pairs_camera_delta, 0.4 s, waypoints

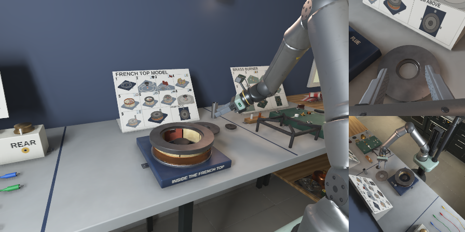R 205 -18 861, -77 43 46, 35 -32 88, 54. Base. Camera 1236, 1 -94 -34

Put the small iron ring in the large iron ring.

position x=-17 y=+15 z=+11 rotation rx=-0.1 ry=+0.0 rz=-0.1 grip=-40 | base forward=+0 left=+0 turn_left=+0.0
